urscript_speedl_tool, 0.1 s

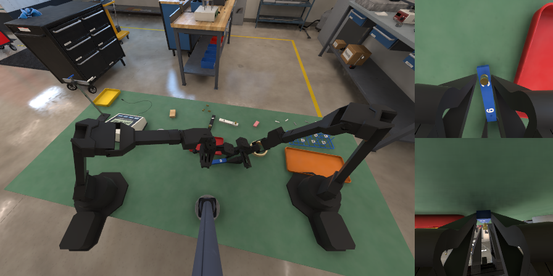R 101 642 315, -82 55 -13, 15 0 -99, 19. L -5 620 299, -2 100 -1, 7 1 100, 21. Head 0 55. Camera 1508, 0 82 57, 100 0 0

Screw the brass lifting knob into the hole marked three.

speedl(in_tool([0.000, 0.000, 0.000, 0.00, 0.00, 0.00]), a=5) # right
rq_move(199) # right
speedl(in_tool([0.000, 0.000, 0.000, 0.01, 0.00, -2.25]), a=5) # left
rq_move(177) # left
set_head([0.00, 0.00])
